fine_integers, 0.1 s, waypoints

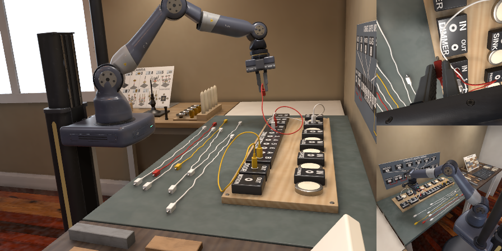R 617 223 990, 11 -12 -99, 99 12 10, 12. Base. Camera 815 -1194 1187, -34 91 -22, 94 33 -7
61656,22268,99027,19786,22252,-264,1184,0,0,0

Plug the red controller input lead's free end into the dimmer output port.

64638,23116,98638,17611,21557,-2598,0,52,53,6
